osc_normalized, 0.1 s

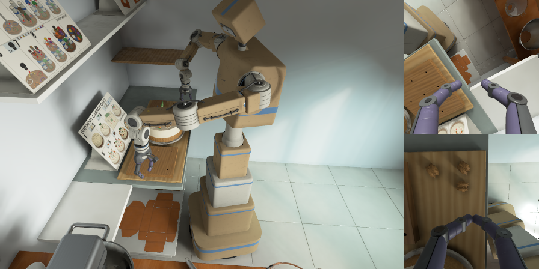R 218 -468 932, -3 -10 -99, -96 29 0, 0, tips 0 -6 146, 0 8 147. L 500 257 1021, 1 0 -100, 66 75 0, 34, tips 0 26 146, 0 -26 147. Base. Camera 404 1094 1893, -15 -77 -62, -98 17 3

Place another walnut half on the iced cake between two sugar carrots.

[0.021, -0.032, 0.018, -0.007, 0.012, 0.042, 0.82, 0.000, -0.057, 0.001, 0.000, 0.054, 0.005, 0.000, 0.000, 0.000, 0.000, 0.000, 0.000, 0.45, 0.000, 0.000, 0.000, 0.000, 0.000, 0.000, 0.000, 0.000, 0.000]
